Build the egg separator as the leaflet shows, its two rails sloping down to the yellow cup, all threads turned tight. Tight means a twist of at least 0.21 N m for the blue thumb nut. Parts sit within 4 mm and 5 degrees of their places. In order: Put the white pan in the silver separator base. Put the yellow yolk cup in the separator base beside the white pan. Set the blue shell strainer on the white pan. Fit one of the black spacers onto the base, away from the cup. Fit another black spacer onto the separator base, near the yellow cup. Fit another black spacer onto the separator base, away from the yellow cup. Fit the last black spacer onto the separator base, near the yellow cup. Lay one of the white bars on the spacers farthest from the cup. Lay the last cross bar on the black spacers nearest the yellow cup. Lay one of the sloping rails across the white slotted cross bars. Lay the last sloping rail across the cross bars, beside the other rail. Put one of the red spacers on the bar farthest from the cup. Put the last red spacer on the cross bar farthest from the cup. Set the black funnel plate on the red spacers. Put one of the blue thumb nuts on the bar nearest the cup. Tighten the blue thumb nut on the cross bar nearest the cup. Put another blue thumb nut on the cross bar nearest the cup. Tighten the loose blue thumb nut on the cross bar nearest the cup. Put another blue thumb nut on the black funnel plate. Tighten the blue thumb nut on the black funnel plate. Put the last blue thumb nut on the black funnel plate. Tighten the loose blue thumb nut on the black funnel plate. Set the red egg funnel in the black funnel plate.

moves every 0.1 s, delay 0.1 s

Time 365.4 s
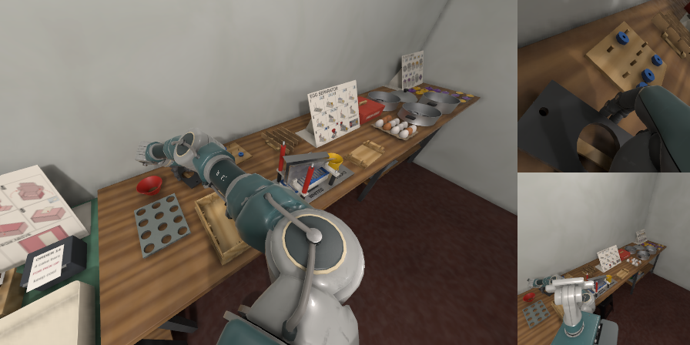C546 R412648394500600500565500576075t515504625i524594626m506594626r490543556l478542551e463566334 E435545

R502441498
R503441498
R506443498
R513444499499500501500
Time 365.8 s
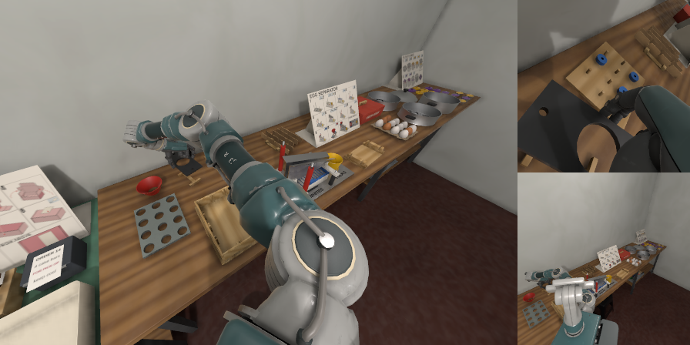C546 R413626394500600500564500576075t515504625i524594626m506594626r490543556l478542551e469552339 E435545

R527451501499499502500
R540459503498497503500e552480520
R550469504498496503500
R553474505498496504500
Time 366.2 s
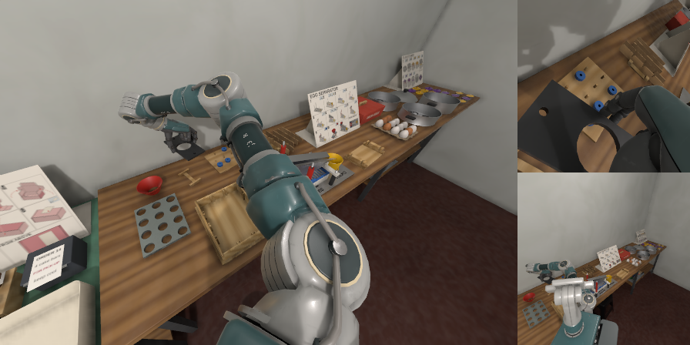C546 R422606395498600499563502578075t515504625i524594626m506594626r490543556l478542551e484540345 E435545

R554477504498496503500
R553477504498496503500
R553477504497496503500
R554477504497496504500
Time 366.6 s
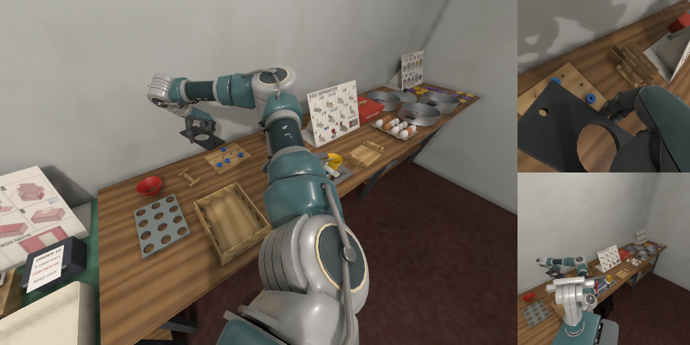C546 R442596397493600497558507581075t515504625i524594626m506594626r490543556l478542551e510539350 E435545

R554477504498496504500
R554478504498496504500
R554478504498496503500
R554477504498497503500
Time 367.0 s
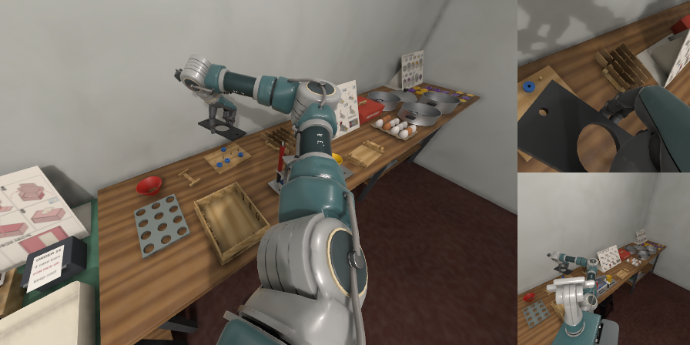C546 R463587399487599493553513584075t515504625i524594626m506594626r490543556l478542551e533546349 E435545

R553477504498496504500
R553477504497496504500
R554478504497496504500
R552479503498497503500t499515499e516523491
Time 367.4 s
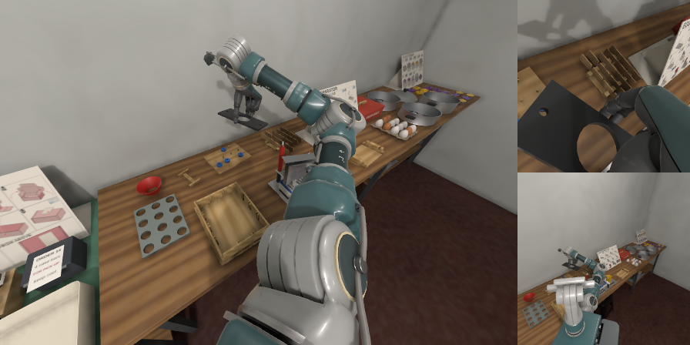C546 R485578402482598489547518586075t515504625i524594626m506594626r490543556l478542551e547557345 E435545

R546484498e514522491
R538489492500501500500e512516492
R534493489500503499500e516507490
R529497486500505498500e522497487
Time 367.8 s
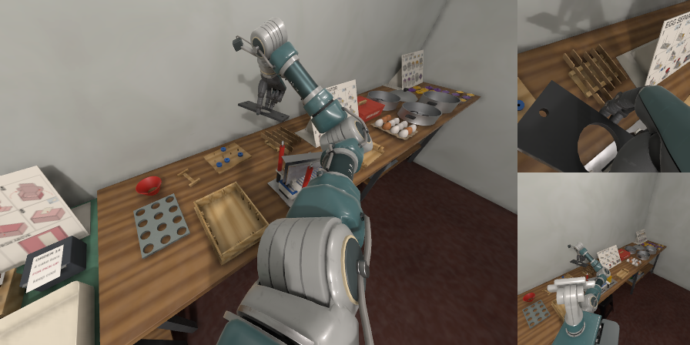C546 R503571402479597487545521587075t514504624i524594626m506594626r490543556l478542551e553566341 E435545

R524502482501507496500e526492484
R521504479501508495500t501515500m500491499e526490483
R520504478501508496500e525490482
R525508472501511495500e529486477
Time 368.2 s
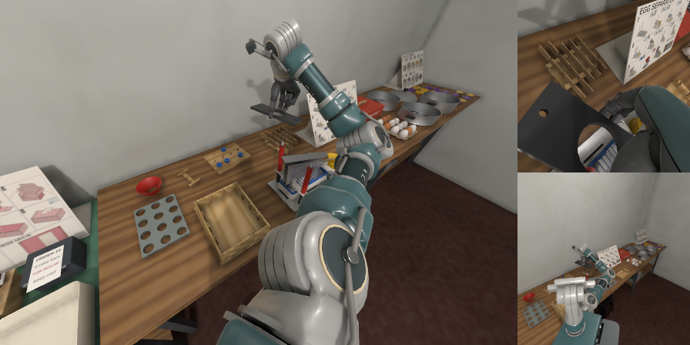C546 R514571396482598490553518583075t514504624i524594626m506594626r490543556l478542551e563564335 E435545

R530511464502515492500e536481469
R534513458503517491500e536477464
R534513457503517491500e532475462
R530514462502516492500t502515500e526472465
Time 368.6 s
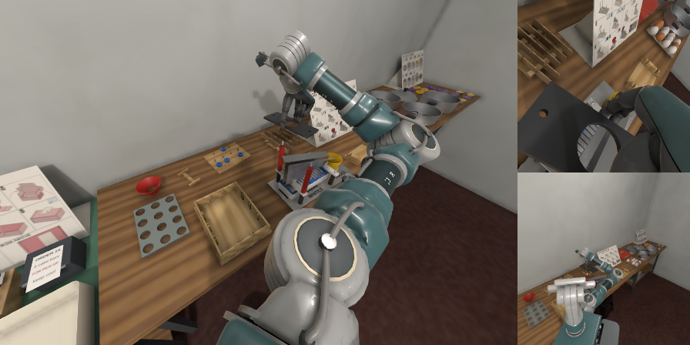C546 R526576383491599496569509572075t514504624i524594626m507594625r490543556l478542551e576557323 E435545

R525514468501514493500e519473470
R516514479501509495500e512477478
R509516488500505497500e507480485
R503516495e502483492
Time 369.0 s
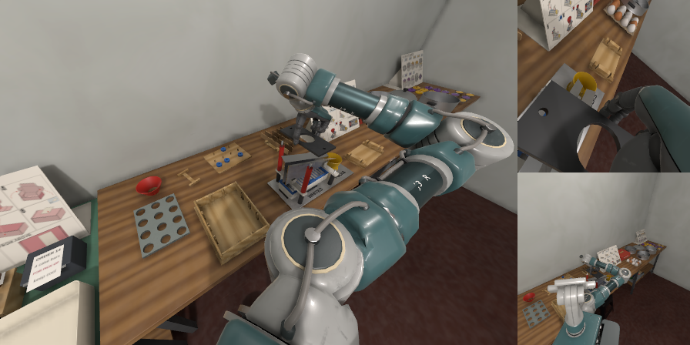C545 R537581371499600500582500557075t515503625i524594626m507594625r490543556l478542551e585547311 E435545

R500514498e501488495
R499512499500500500500e499491498
R499511499e499493499
R499507499e500496499
